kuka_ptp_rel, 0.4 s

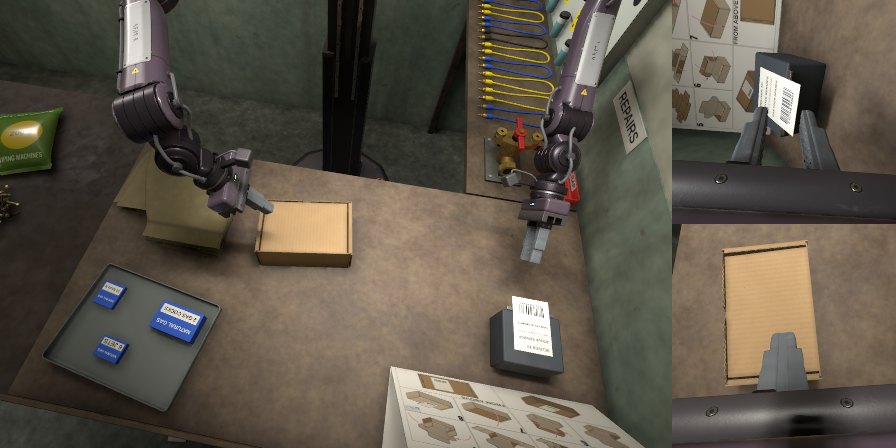R joints 75 19 -80 46 -74 20 16, 599 -54 199, -10 57 -82, 99 17 0, 0. L joints 17 78 -57 84 8 0 -6, 567 503 142, 85 -5 -53, -53 -3 -85, 28. Torso joints 891. Base. Camera 968 143 857, -48 -7 -87, -19 98 3

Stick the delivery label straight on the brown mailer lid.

R: PTP_REL {A1 -0.12, A2 0.48, A3 0.26, A4 0.75, A5 0.01, A6 -0.23, A7 0.18}
L: PTP_REL {A1 2.92, A2 -10.68, A3 -0.21, A4 -15.08, A5 0.95, A6 4.59, A7 -5.78}
L: GRIP(31.0)
